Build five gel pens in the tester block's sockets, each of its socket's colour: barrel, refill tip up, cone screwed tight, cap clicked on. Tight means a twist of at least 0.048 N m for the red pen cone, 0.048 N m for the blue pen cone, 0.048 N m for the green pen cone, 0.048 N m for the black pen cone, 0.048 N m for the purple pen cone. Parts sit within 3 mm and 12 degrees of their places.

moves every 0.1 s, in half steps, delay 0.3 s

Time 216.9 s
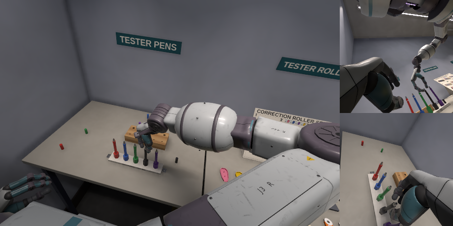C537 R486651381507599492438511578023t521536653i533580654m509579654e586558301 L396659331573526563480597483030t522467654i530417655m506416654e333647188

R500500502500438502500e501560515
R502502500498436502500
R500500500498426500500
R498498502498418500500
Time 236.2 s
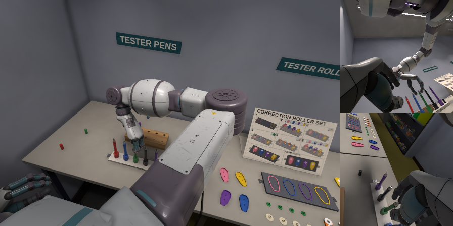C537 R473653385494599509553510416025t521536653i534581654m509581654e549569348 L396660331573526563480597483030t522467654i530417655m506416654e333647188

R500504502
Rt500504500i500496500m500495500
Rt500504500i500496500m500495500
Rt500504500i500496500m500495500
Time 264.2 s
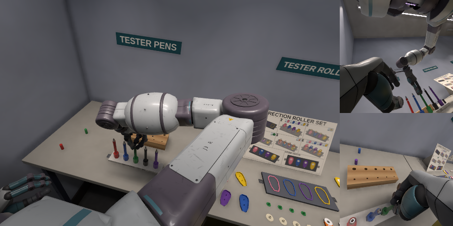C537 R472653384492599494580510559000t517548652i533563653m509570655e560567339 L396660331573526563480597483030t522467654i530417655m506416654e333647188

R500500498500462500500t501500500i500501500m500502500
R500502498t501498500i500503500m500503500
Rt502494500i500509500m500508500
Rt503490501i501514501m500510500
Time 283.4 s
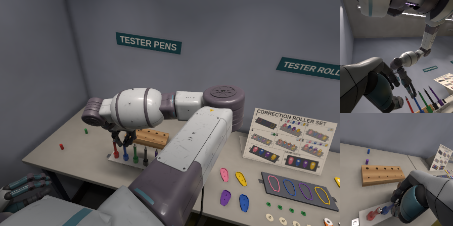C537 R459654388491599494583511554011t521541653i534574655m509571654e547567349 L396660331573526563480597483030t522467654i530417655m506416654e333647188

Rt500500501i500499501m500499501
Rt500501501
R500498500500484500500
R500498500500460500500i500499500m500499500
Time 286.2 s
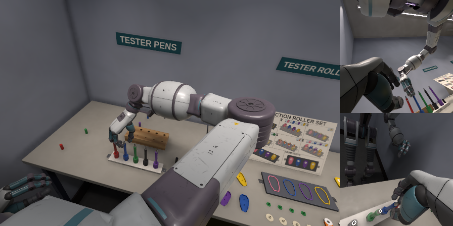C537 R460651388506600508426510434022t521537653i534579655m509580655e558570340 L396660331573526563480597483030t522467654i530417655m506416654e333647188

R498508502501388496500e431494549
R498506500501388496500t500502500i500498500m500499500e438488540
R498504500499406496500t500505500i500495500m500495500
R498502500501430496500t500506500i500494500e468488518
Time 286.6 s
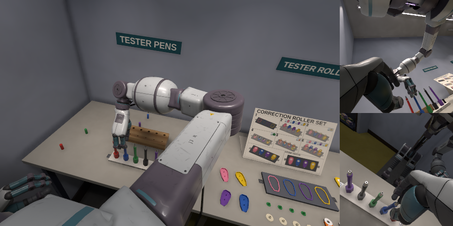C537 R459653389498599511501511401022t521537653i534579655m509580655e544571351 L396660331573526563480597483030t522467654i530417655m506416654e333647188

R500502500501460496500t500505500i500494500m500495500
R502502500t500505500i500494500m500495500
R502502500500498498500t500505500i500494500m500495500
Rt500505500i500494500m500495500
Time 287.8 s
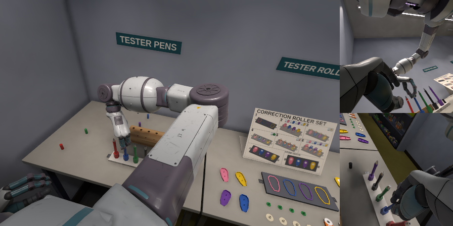C537 R459654389498599510524510403001t522548653i534568654m508570654e540571354 L396660331573526563480597483030t522467654i530417655m506416654e333647188

R502502498500614502500
R502500498502614502500e574494440
R502500498502610502500
R502500500502604502500e564478438
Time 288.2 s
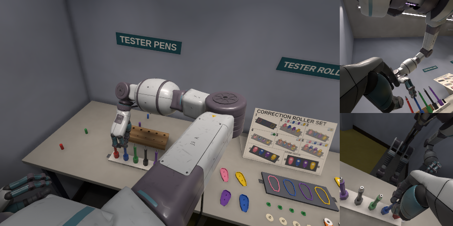C537 R460654389507599508444511418001t521548653i534568654m508570654e553572345 L396660331573526563480597483030t522467654i530417655m506416654e333647188

R502500500502596502500
R502500500502584502500e540462453
R500500498502578502500
R500498498504570503500e516448471
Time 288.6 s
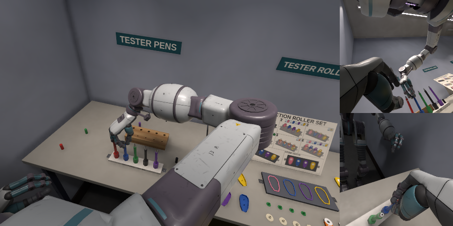C537 R460654388512599501402512482001t521548653i534568654m508570654e565567333 L396659331573526563480597483030t522467654i530417655m506416654e333647188

R500498500504562503500
R500500500502556500500
R500500498500556500500e502476490
R500500500502556500500
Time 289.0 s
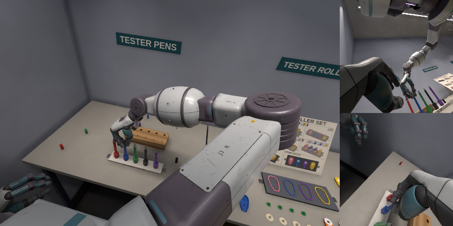C537 R460654388510599496407511534001t521548653i534568654m508570654e569557327 L396660331573526563480597483030t522467654i530417655m506416654e333647188

R500498500502556500500
R500498500500558500500
R500500500500560500500
R498500500502566498500e495518513
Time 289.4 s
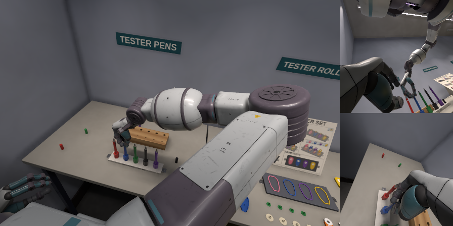C537 R460654387507599492429511570001t521548653i534568654m508570654e569553326 L396660331573526563480597483030t522467654i530417655m506416654e333647188

R498500500502576498500
R498500502500582500500e468514538
R498500502500592500500
R496500499500600498500e440510563
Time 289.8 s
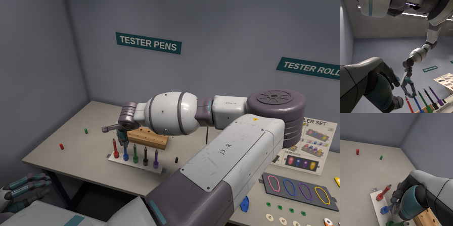C537 R460654387502599490472511595001t521548653i534568654m508570654e568558329 L396659331573526563480597483030t522467654i530417655m506416654e333647188

R496502499498606498500e424510572
R498500502498608498500
R498502498499592496500e433520558
R498502498499570496500t502512496m500494498
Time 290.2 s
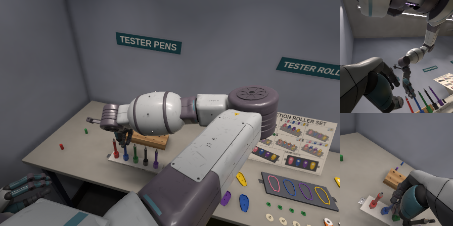C537 R459654388493599491543511589001t521548653i534568654m508570654e557561340 L396659331573526563480597483030t522467654i530417655m506416654e333647188

R498502498496540497500t501505499i499497499m500497499
Rt500499500i500501500m500500499
Rm500501500
Ri500501500
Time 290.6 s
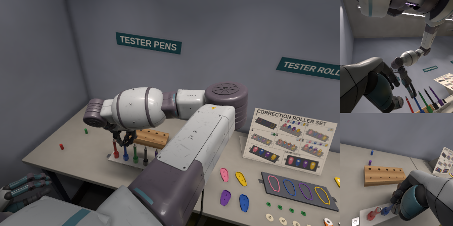C537 R459654388490599495583511555002t521547653i534568654m509571654e547565349 L396660331573526563480597483030t522467654i530417655m506416654e333647188

Rt500500499i500501500m500501500
Rt500498500i500502500m500502500
Rt500494500i500508500m500507500
R500500500t501492500i500511499m500510500
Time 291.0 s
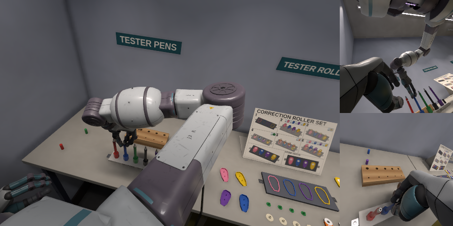C537 R459654388491599494583511554005t521545653i534570655m508572654e546565349 L396660331573526563480597483030t522467654i530417655m506416654e333647188

Ri499510499m500510500
Ri500504500m500503500
Ri500499501m501498501
Rt500499501
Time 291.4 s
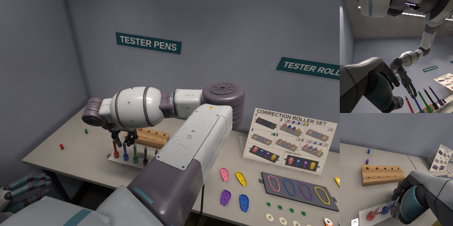C537 R459654388491599494583511555023t521538653i534580654m508582654e546565349 L396660331573526563480597483030t522467654i530417655m506416654e333647188

R500498500500484500500m500497500e508488493
R500498500500460500500
R502494500502432500500e547478463
R502494498502406500500
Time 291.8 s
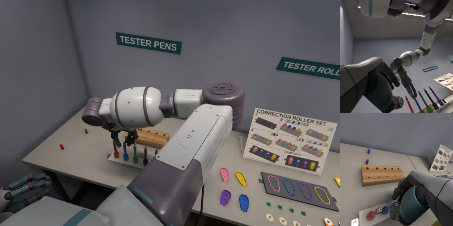C537 R459654388491599493580511558023t521536653i534580655m509580655e547564349 L396660331573526563480597483030t522467654i530417655m506416654e333647188

R504492499500394500500e573478433
R504494499500394502500e572482429
R502492500499400504500
R502494498499410504500e553490442
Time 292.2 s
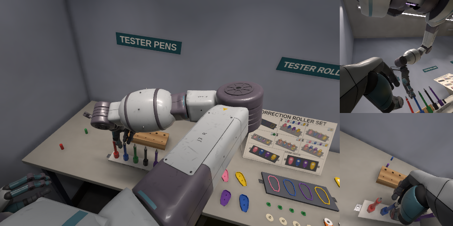C537 R459653387498599489530511595022t521536654i534579655m509579655e558559339 L396660331573526563480597483030t522467654i530417655m506416654e333647188

R504496501502418502500
R502496502502426502500e523480468
R502498502499436504500e506468483
R502496502499442504500e496460491
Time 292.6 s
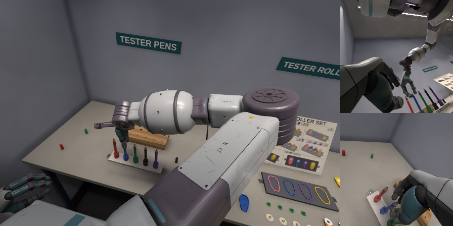C537 R460651387505599490462511592022t521536654i534579655m509579655e568556328 L396659331573526563480597483030t522467654i530417655m506416654e333647188

R502500500498442502500
R499494504500442502500
R500504500498444502500e498514508
R502500502500444502500e500524508
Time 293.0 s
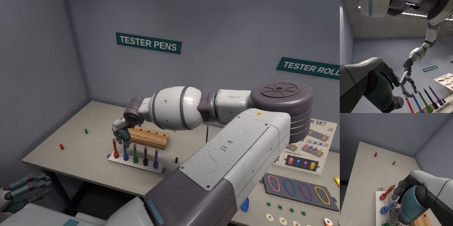C537 R460650387508599493424511564022t521536654i534579655m509579655e568549325 L396659331573526563480597483030t522467654i530417655m506416654e333647189

R502500502500444500500
R500496502500438500500
R500502500498430500500e491556525
R500502502498426500500
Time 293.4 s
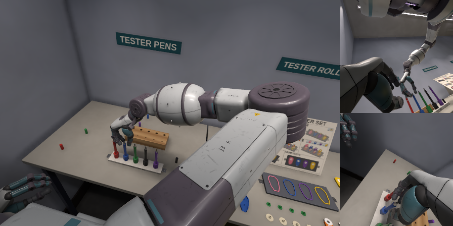C537 R460651388510599498404510527022t521536654i534579655m509579655e568554327 L396659331573526563480597483030t522467654i530417655m506416654e333647188

R498504502498416500500e464542546
R498504500498406500500
R498504502498396498500e441524559
R498506502498390498500
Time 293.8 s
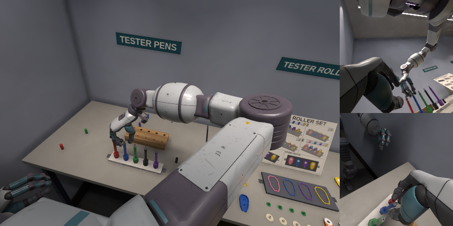C537 R460651388509599504405510471022t521536654i534579655m509579655e565565334 L396660331573526563480597483030t522467654i530417655m506416654e333647188

R498504502498388498500e426508562
R498508500499388496500e425498558
R500506502501388496500e428490550
R498506502501386496500t500501500i500499500
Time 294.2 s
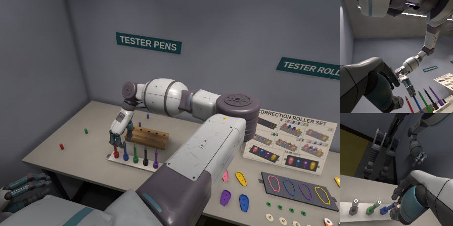C537 R460652388503600509456509411022t521536654i534579655m509579655e552570346 L396660331573526563480597483030t522467654i530417655m506416654e333647188

R498506500501402496500t500505500i500496500m500496500e449488530
R498504500501426496500t500506500i500495500m500495500
R500502502501454496500t500506500i500494500m500495500
R502504500t500506500i500494500m500495500
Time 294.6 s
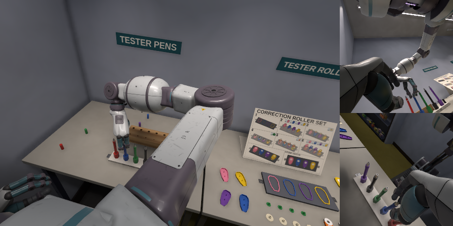C537 R459654388495599509534510407020t521538654i534578655m509578655e539569354 L396660331573526563480597483030t522467654i530417655m506416654e333647188

R502500500502496498500t500505500i500494500m500495500
Rt500506500i500494500m500495500
Rt500502499i500498499m500499499
Rt501508497i499496498m500497498
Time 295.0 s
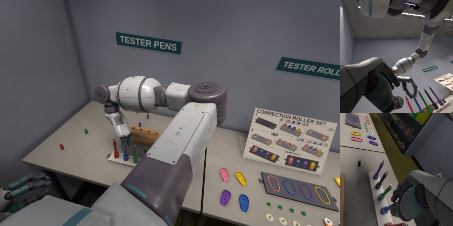C537 R459654389494599508553510416007t521545654i534571655m509572655e537568355 L396660331573526563480597483030t522467654i530417655m506416654e333647188

R500500500500516500500t501515495i498494497m500495497
R500500500500538500500t502518494i498492497m500493497e509502496
R502502500500566500500
R502500500500594500500m499492496e539514478
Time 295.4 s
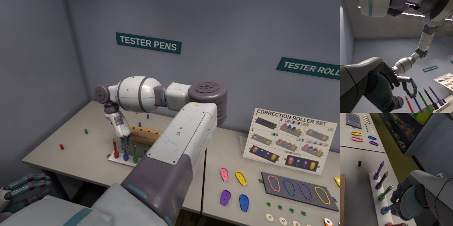C537 R459654389494599509549511413003t522547653i534570655m509571654e537568355 L396660331573526563480597483030t522467654i530417655m506416654e333647188

R504500501500608502500i498492497e554510466
R504500501500612502500
R502500498500614502500e570506449
R502500498500614502500e574494440
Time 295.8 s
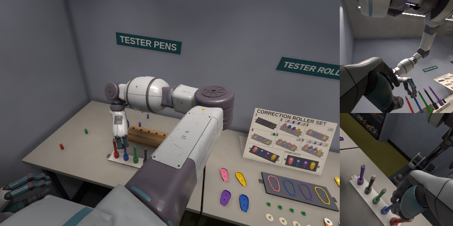C537 R459654389502599511488511401002t522548653i534569654m509570654e545570351 L396660331573526563480597483030t522467654i530417655m506416654e333647188

R502500500502610502500e573488435
R502500498502606502500e566480436
R502500498501598504500
R502498500502586502500e543464452
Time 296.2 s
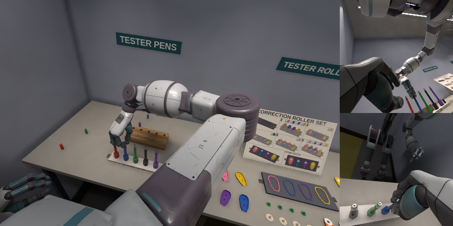C537 R460654389510599506418511444001t522548653i533569654m508570654e559569340 L396659331573526563480597483030t522467654i530417655m506416654e333647189

R500498500502578502500
R500498500504572503500e517442469
R500498498504564503500
R500498498502556500500
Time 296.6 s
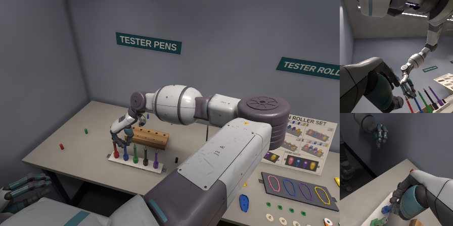C537 R460654388511599498401511508001t522548653i533569654m508570654e567561330 L396660331573526563480597483030t522467654i530417655m506416654e333647188

R500500498502554500500e500466490
R498500500502556500500e513508488
R500500500500558500500e519534490
R502498500502560500500
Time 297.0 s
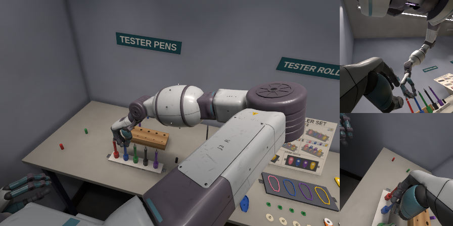C537 R460654388509599494414511551001t522548653i533569654m508570654e567551327 L396660331573526563480597483030t522467654i530417655m506416654e333647188

R500498502502562500500
R498500502500568500500e491514514
R498500500500576498500
R498500500500582498500
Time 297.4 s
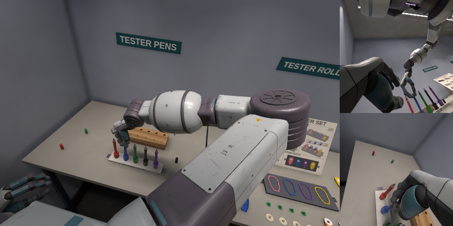C537 R460654387505599491445511583002t521548653i533569654m509570654e570557326 L396659331573526563480597483030t522467654i530417655m506416654e333647188

R498500502500590500500e455516550
R498500502500598500500
R498500502500606498500e426510570
R498500500499610496500
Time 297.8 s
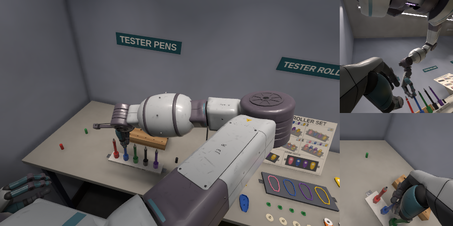C537 R460654387498599489503511599001t519548653i533568654m509571654e564561333 L396660331573526563480597483030t522467654i530417655m506416654e333647188

R498500500499596496500e428516561
R500500500498572498500t508515495i499496499m500490496
R502500500498544498500
hold
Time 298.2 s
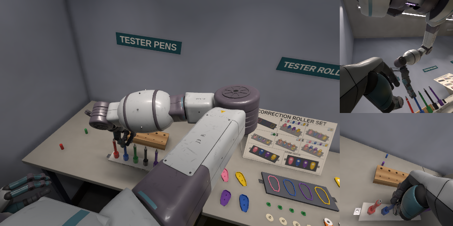C537 R459654388491599493571511569000t516549652i533566653m509572654e551565346 L396660331573526563480597483030t522467654i530417655m506416654e333647188

Rt510515495i499498499m499489495
hold
Rt509513496i499499499
R502502498498484500500t504506499i500499500m499495498
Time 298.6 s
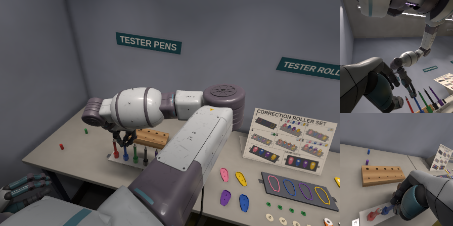C537 R459654388491599495583511554000t516549652i533564653m510573655e547566349 L396660331573526563480597483030t522467654i530417655m506416654e333647188

R502502498498462500500t499500500i500500501m501500500e520484484
R502502498500448500500t500499500i500501500m500501500
R502502498500444500500
R500502498500460500500t501500500i500501500m500501500
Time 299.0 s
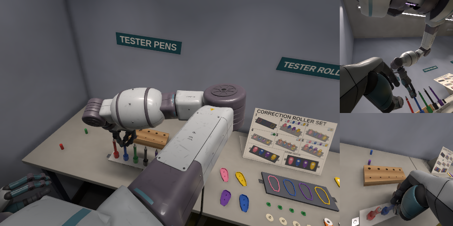C537 R459654388492599493575511565001t516548653i533565654m509573655e549565348 L396660331573526563480597483030t522467654i530417655m506416654e333647188

R500500498t501499500i500502500m500502500
R500502498498496502500t502494500i500507500m500506500
Rt504490500i501513500m500509499e500494498
Ri500514501m500506499
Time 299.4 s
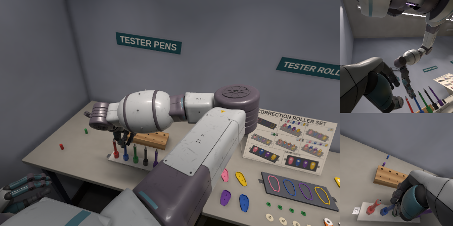C537 R459654387495600492555510583004t516546653i533567654m509575656e554564344 L396659331573526563480597483030t522467654i530417655m506416654e333647188

Rt503495501i500507501m500501500
Ri500501501m500497500
hold
R500498500t501500500
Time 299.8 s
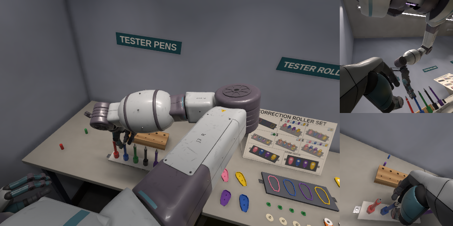C537 R459654387494599491554511583024t520537653i534581654m509582655e554563343 L396660331573526563480597483030t522467654i530417655m506416654e333647188

R500484500500498500500t501499500i500501500m500501500
R500466500500492500500
R498460502500464500500e526474473
R496466501500424500500e549472449
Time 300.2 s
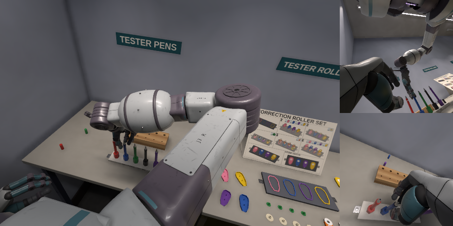C537 R459653387494599491554511584023t521536653i534580655m509580655e554562343 L396660331573526563480597483030t522467654i530417655m506416654e333647188

R498474502500404500500e558480438
R498478502500402502500e556486438
R496486501499410504500e548494447
R493486503501418504500e531484459
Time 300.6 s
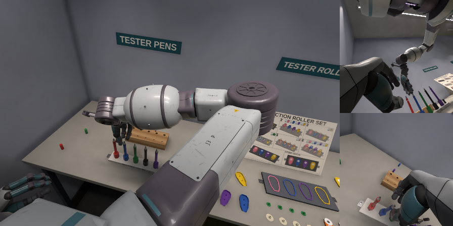C537 R459645388500599489510511599025t521535654i534581655m509581655e562556334 L396659331573526563480597483030t522467654i530417655m506416654e333647189

R494494501500424502500e518478473
R493490503500430502500
R493494503500434502500
R495496503500436502500e502500498
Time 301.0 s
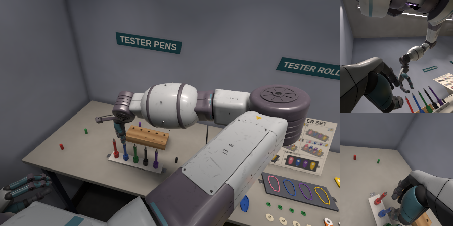C537 R458643388506599491449511585025t521535654i534581655m509581655e569553326 L396659331573526563480597483030t522467654i530417655m506416654e333647188

R495496503500436502500
R493496503498436502500e506562511
R494498501498436502500e505586515
R496500501498432502500
